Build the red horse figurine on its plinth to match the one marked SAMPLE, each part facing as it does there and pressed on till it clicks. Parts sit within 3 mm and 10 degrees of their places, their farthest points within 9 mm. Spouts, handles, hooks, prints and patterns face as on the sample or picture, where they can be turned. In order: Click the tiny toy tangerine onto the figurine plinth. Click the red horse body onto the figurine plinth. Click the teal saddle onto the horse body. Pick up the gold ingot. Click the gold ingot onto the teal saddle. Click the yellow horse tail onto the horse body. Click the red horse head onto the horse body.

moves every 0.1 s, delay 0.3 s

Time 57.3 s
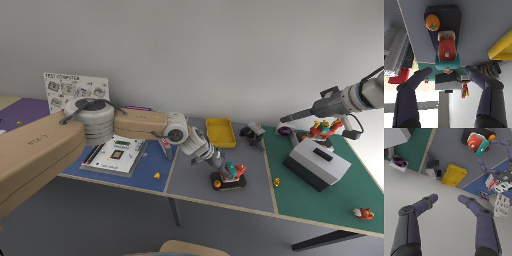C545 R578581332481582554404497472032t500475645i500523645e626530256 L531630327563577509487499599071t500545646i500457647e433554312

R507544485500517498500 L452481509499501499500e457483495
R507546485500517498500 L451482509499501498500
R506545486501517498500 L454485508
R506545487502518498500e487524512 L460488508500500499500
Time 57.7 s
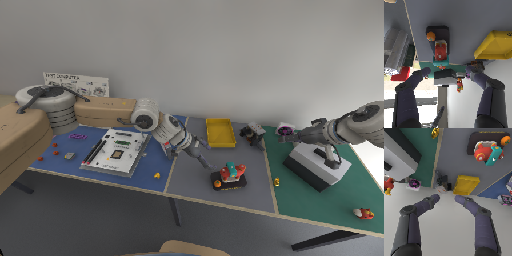C545 R583603325500583555400499501035t500473646i500525646e626539257 L509619331564576509487499599072t500545646i500456647e413547311

R506545488502518499500e486525511 L467491506500500499500
R507542489503518499500e484527510 L475494504
R506538490504518498500e483527512 L483496503
R505533492504516498500 L491498501500500500500
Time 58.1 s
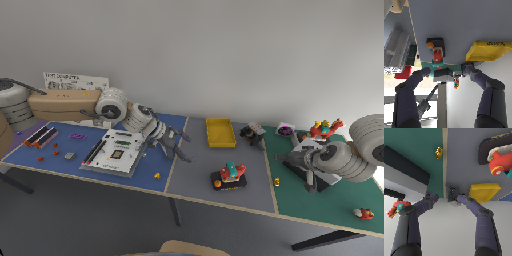C545 R587624320516582555404501528037t500473646i500527646e622550261 L492614335566575509487499599072t500545646i500456647e398544306

R504527493504515498500
R503519495503513499500
R502514497503510499500
R502511498502506499500
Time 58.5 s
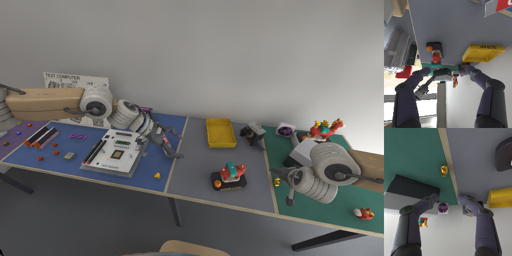C545 R590639317532578553414501551037t500473646i500527646e614561265 L487613336566574509487499599072t500545646i500456647e394543304

R501510498
R501505499500501500500
R501501499
hold
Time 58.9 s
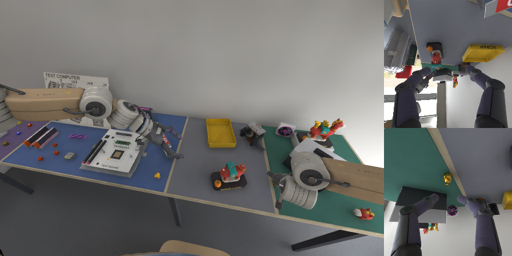C545 R591645316538577552419500559037t500473646i500527646e610566266 L488613336566574509487499599072t500545646i500456647e395543304

hold
hold
hold
hold
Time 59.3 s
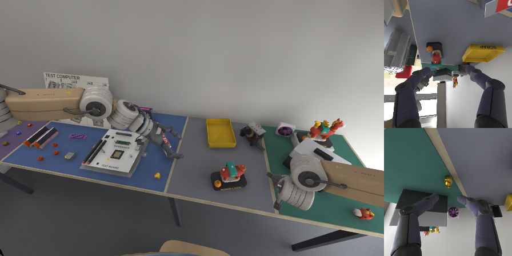C545 R591646316538577551420500560037t500473646i500527646e610566266 L488613336566574509487499599072t500545646i500456647e395543304

R499497498 L501499499
hold
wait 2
R502507501501498500500
R505514504501495500500
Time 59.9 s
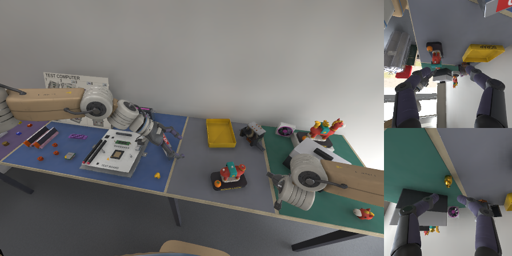C545 R591646316538577551420500560037t500473646i500527646e610566266 L488614336566574509487499599072t500545646i500456647e395543304

R506516505500495500500
R505516505
R504514504
R502510503
